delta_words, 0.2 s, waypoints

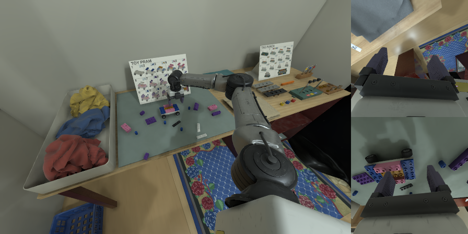R 1 511 617, 0 100 0, 94 0 34, 75. L -354 291 -420, 0 100 0, 36 0 93, 94. Head -69 47. Camera 598, 0 73 68, 100 0 0

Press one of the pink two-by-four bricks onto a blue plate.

R right 66 down 1 away 3 ccw 2 L right 0 tipaway 0
